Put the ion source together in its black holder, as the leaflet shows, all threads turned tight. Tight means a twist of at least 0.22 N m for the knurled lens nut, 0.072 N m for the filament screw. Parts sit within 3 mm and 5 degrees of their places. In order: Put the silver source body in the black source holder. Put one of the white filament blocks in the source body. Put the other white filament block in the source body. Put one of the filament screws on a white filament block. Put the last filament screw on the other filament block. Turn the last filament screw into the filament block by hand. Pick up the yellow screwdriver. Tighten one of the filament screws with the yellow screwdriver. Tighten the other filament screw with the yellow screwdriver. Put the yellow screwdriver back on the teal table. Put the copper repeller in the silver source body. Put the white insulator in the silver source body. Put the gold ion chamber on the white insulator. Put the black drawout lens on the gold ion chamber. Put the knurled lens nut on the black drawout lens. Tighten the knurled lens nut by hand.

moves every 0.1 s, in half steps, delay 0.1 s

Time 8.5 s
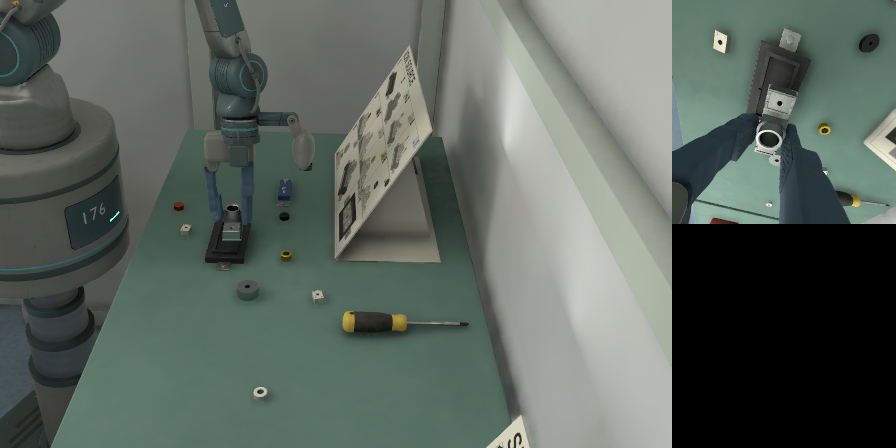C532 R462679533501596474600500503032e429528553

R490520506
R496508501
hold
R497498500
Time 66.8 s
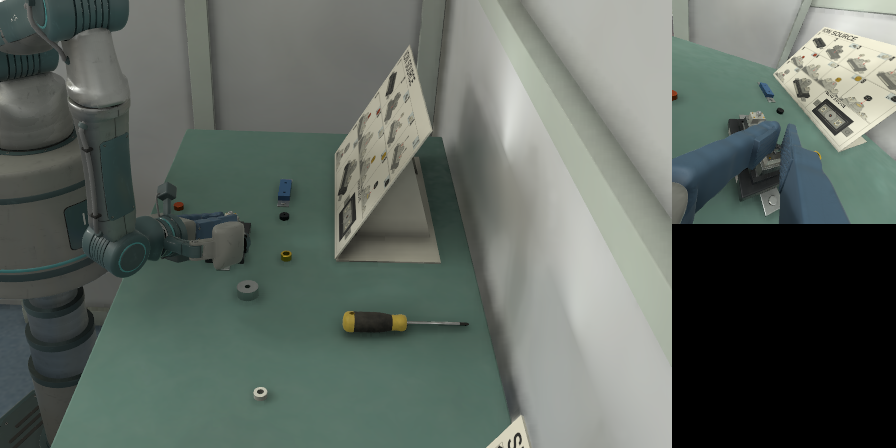C532 R460679533557530577582485445007e422566485

R500498503500500500507
hold
hold
hold
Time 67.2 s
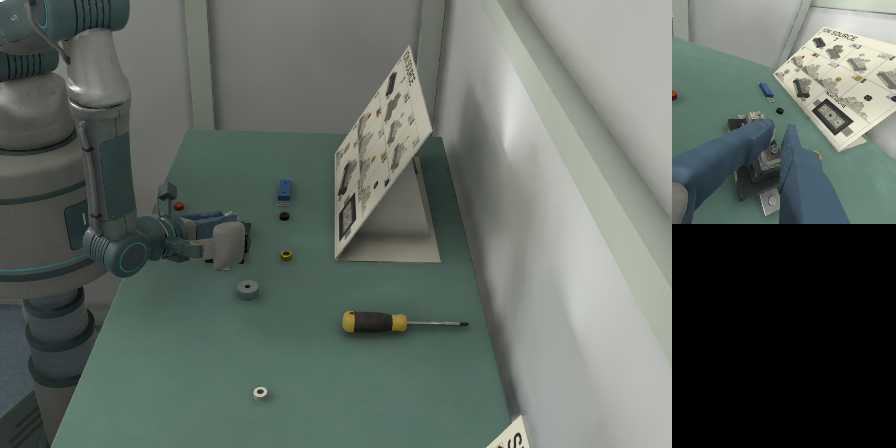C532 R460679533557530577582485445014e422566485

hold
R500496500
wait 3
R497496503
R494494503
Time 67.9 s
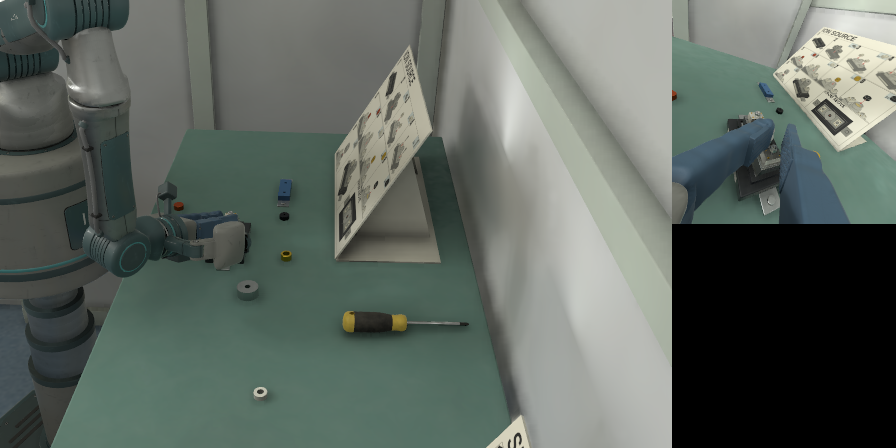C532 R460679533557530577582485445014e422565485

hold
hold
hold
hold
R497496503
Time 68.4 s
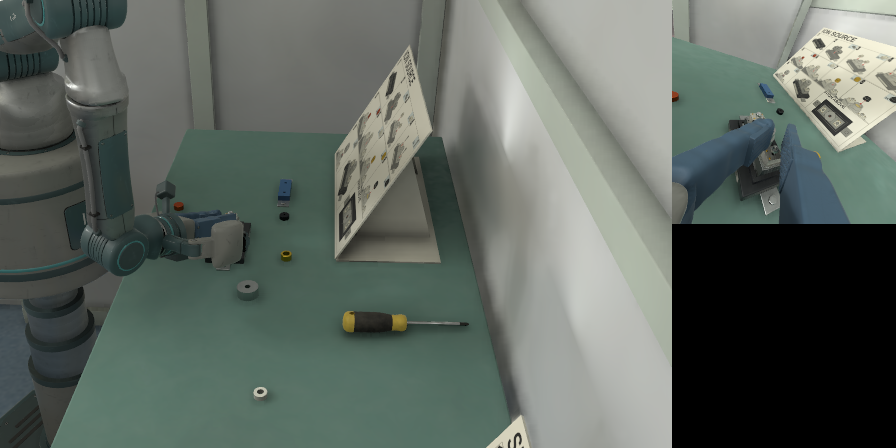C532 R459679533557530577582485445014e421565485

hold
hold
hold
R500500503
R501500501
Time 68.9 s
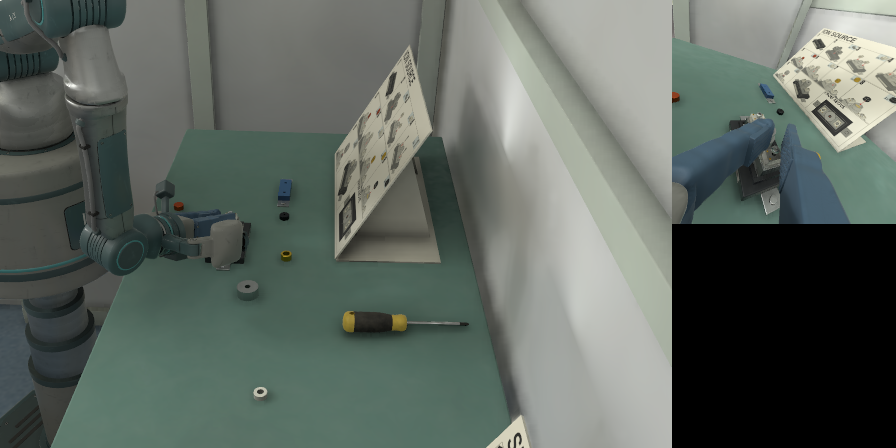C532 R459678533557530577582485445014e421565485

R501500501
hold
hold
R498498504500500500493
hold
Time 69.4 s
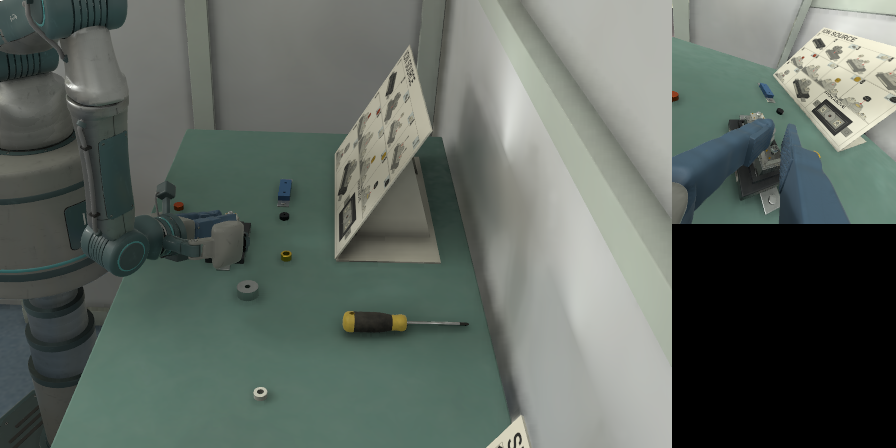C532 R459679533557530577582485445014e421565485

hold
hold
hold
hold
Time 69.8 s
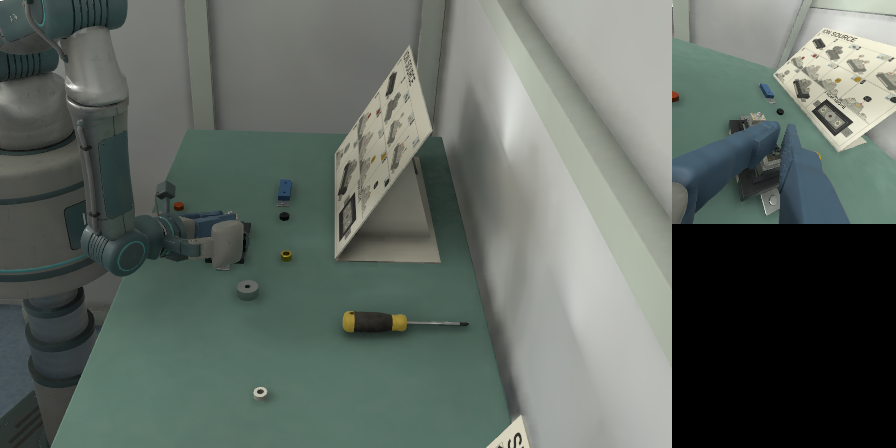C532 R459679533557530577582485445007e421565485

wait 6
R501498501495500507500
R503498503494500514500
R504500504493500519500
R503500506495500521500
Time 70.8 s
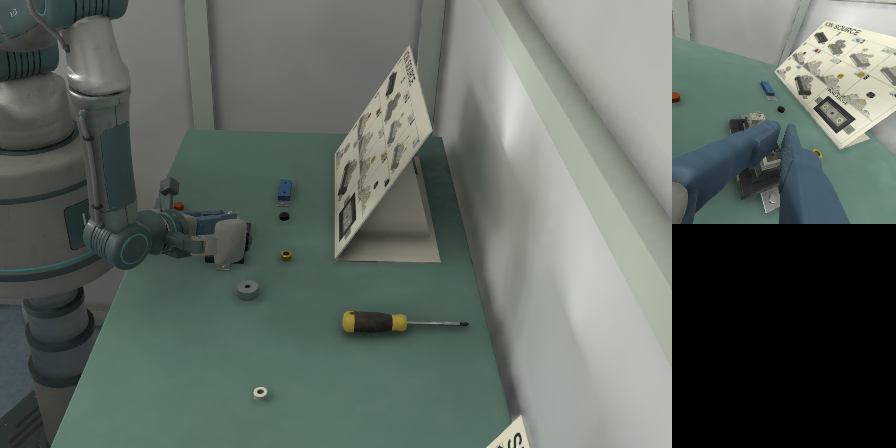C532 R460679533555535576583489445007e422562487

R501500504496500514500
hold
hold
hold
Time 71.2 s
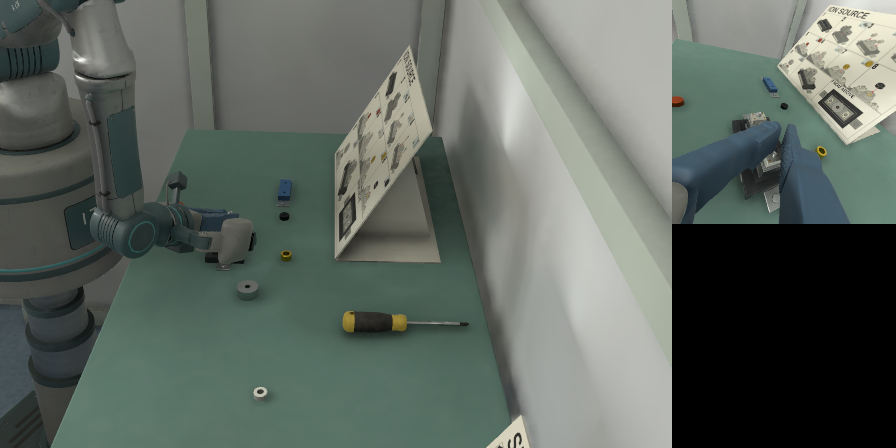C532 R460679534551541575584495446006e422558490

hold
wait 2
R499498501500500500508
hold
hold
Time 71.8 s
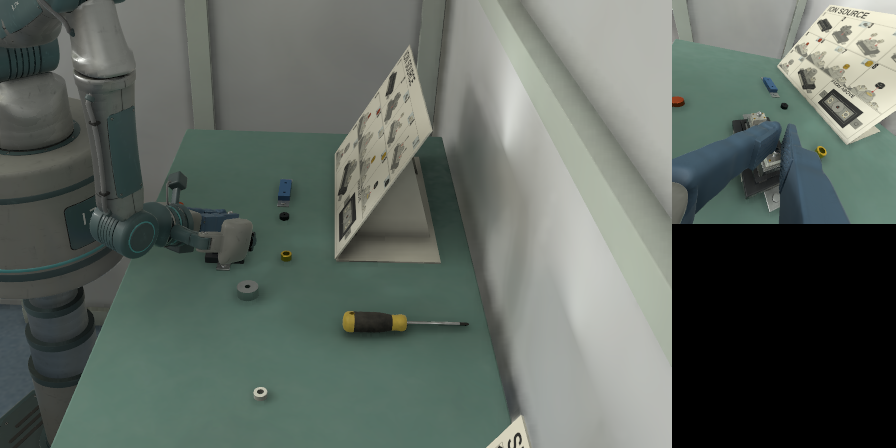C532 R460679533551541575584495446006e422558490

R500500503499500499500
hold
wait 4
R497500500
hold
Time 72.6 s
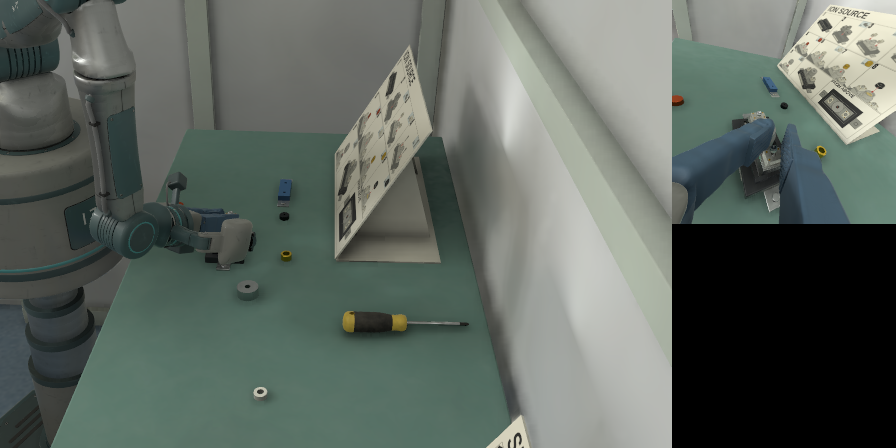C532 R460679533552541575584495446014e422558490

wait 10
R500498503
R500498503500500500486
hold
hold
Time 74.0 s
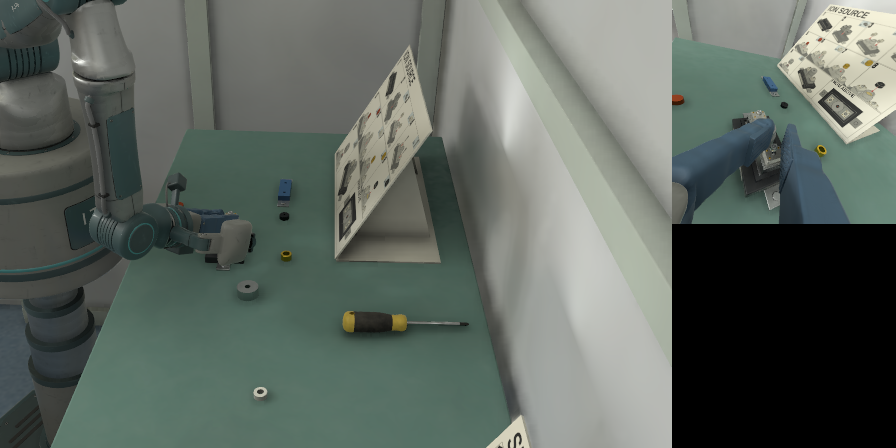C532 R460679533552541575584495446014e422559490

hold
hold
hold
hold
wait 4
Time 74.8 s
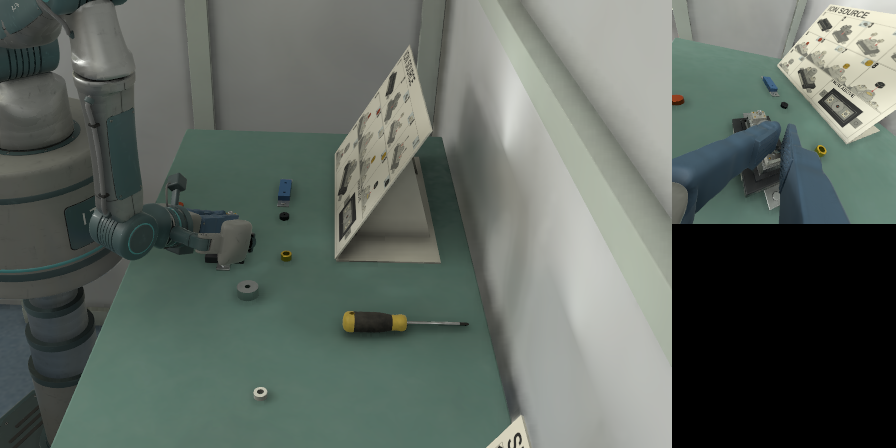C532 R460679533552541575584495446006e422559490

hold
R500496503
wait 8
R498498504
hold
R497500503
